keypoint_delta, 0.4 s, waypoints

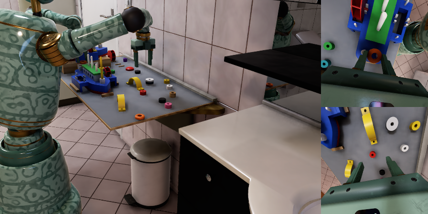R -78 407 1446, 0 100 -1, 84 0 55, 65. L -428 454 1653, 21 93 -30, -83 1 -57, 40. Base. Camera 1331, 1 40 91, 100 -2 0

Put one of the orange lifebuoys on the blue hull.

R499499501502501500502500500 L487499491496499501492500492 B500500500
